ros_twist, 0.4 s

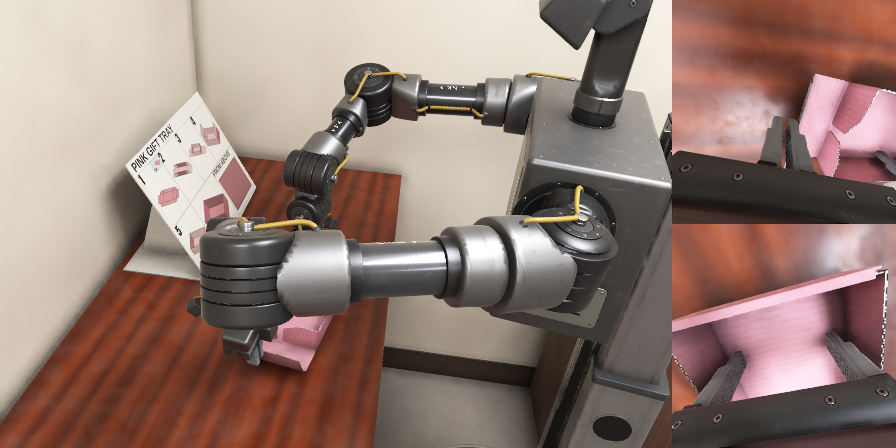R 494 -23 14, 0 0 -100, -100 2 0, 96. L 502 216 50, 0 -21 -98, 1 -98 21, 6. Base. Camera 166 918 830, 23 -81 -54, -95 -31 6

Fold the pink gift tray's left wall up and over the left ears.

right_twist: {linear: {x: 0.000, y: 0.000, z: 0.000}, angular: {x: 0.00, y: 0.00, z: 0.00}}
right_gripper: {position: 0.096}
left_twist: {linear: {x: 0.001, y: -0.073, z: 0.079}, angular: {x: 0.19, y: 0.01, z: 0.00}}
left_gripper: {position: 0.036}
cmd_vel: {linear: {x: 0.000, y: 0.000}, angular: {z: 0.000}}
